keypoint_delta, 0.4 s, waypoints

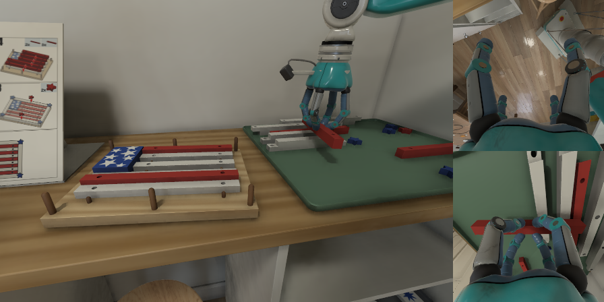R 207 130 437, 0 100 1, 72 0 69, 21, tips 0 -17 121, 18 0 122, 0 17 122, -18 0 122. L -353 -1 -44, 0 100 0, 79 0 62, 126, tips 0 73 123, 73 0 123, 0 -73 123, -73 0 123. Base. Head -38 24. Camera 202, 0 41 91, 100 0 0

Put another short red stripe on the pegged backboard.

R427495478520501502477501496t500522486i466500475m500466475r533500475 L500500500 B500500500
